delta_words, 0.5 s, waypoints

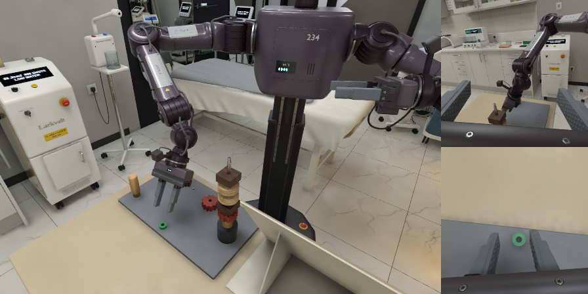R -163 550 540, -28 82 -49, -88 -1 48, 38. L 249 189 520, -95 7 30, 31 21 93, 110. Base. Camera 1448, 0 54 84, 100 -1 0

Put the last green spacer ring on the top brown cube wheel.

R left 10 down 56 near 8 tipnear 1 ccw 1 L up 1 tipaway 0 B500500500
